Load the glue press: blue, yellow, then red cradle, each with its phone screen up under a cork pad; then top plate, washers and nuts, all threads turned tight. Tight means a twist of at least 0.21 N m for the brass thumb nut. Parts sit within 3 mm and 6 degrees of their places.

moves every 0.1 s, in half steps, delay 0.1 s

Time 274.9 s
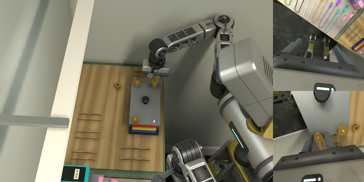C550 R531797509500600500400500501038e598736536 L540758369500600500469500595110e572717306

R500500502500392500500
R500500500500392500500
R500500500500392500500e502500500
R500500500498392500500
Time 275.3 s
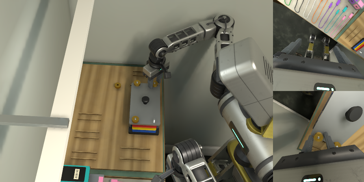C550 R531797509500600500432500427038e598736536 L540758369500600500469500595110e572717306

R500500500498392500500e502504500
R500500500500392500500
R500500500500392500500e500500500
R500500500500392500500
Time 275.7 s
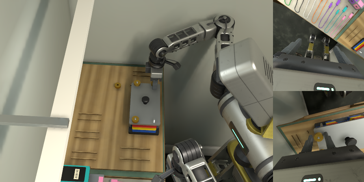C550 R531797509500600500507500400038e598736536 L540758369500600500469500595110e572717306

R500500500500392500500e500504500
R500500500500390500500
R500500500500390500500
R500500500500392498500e502502502
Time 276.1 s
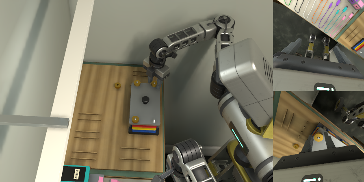C550 R531797509500600500579500438038e598736536 L540758369500600500469500595110e572717306

R500500500500392498500
R500500500500392500500
R500500500500392500500e500502500
R500500500500392500500
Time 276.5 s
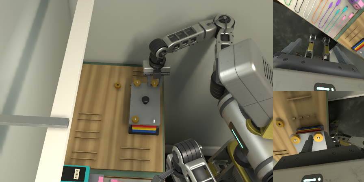C550 R531797509500600500599500516038e598736536 L540758369500600500469500595110e572718306

R500500500498392500500e498502498
R500500500500392498500
R500500500500392500500e500502500
R500500500500392500500
